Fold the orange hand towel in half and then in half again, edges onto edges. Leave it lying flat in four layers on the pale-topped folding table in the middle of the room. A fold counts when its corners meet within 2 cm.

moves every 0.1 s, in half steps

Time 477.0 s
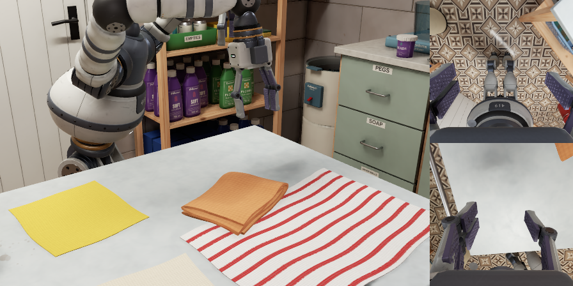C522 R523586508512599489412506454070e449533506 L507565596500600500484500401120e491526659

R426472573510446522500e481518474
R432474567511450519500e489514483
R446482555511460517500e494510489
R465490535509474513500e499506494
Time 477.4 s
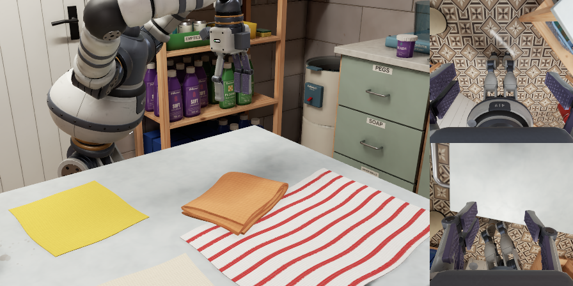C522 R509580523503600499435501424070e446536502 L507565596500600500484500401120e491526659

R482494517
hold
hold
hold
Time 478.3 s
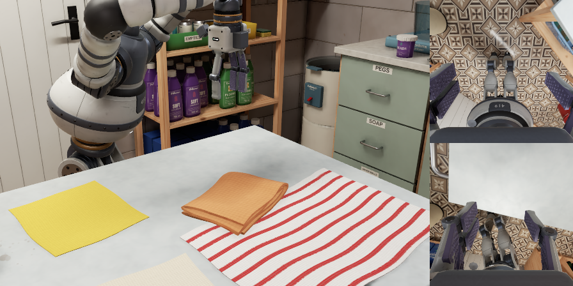C522 R508580525500600500437500423070e446536501 L507565596500600500484500401120e491526659

hold
hold
hold
hold
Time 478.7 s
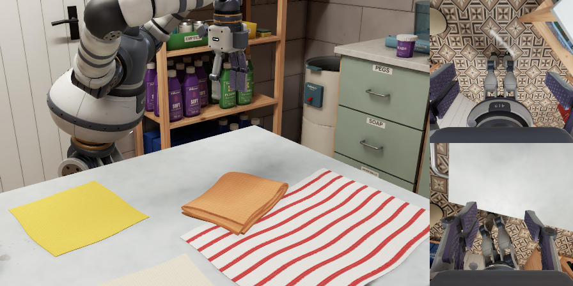C522 R508580525500600500437500423070e446536501 L507565596500600500484500401120e491526659

hold
hold
hold
hold
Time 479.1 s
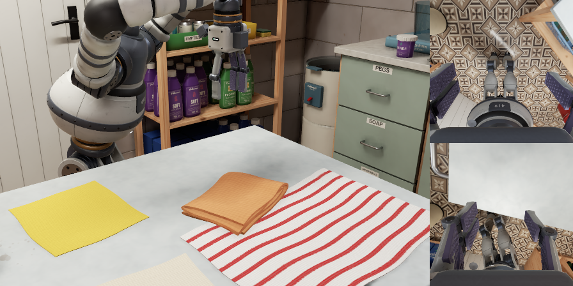C522 R508580525500600500437500423070e446536501 L507565596500600500484500401120e491526659

done
